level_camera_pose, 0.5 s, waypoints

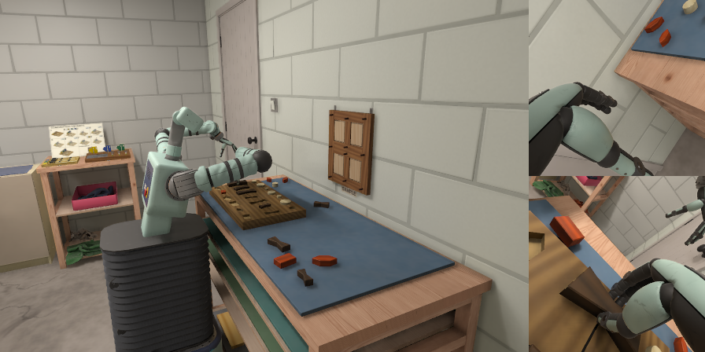R -161 504 1721, -3 100 8, -38 -8 92, 15, tips 14 26 104, 18 53 105, 4 53 105. L -232 423 2040, 0 100 -1, -99 0 -16, 81, tips 13 10 103, 18 -89 104, 3 -90 105. Base. Camera 568, -1 27 96, 100 3 0
R460626680497600508462492592015t500500500i500500500m500500500 L442606760500600499401500484081t500500500i500500500m500500500 B500500500

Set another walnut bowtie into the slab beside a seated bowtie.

R460627681497600508463492593001t500502499i500498500m500499500 L442606760500600500401500483081
